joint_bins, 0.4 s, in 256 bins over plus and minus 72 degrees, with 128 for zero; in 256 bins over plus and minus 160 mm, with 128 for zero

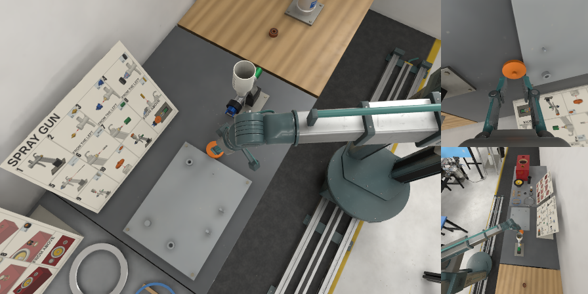R joints 58 85 120 120 -10 -67 48, 422 -672 59, 3 -34 -94, 97 -23 11, 29. Torso joints 655. Base. Camera 653 -533 856, -27 -16 -95, -51 86 0

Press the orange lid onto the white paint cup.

128 128 128 128 128 128 127 67 128 128 128 128
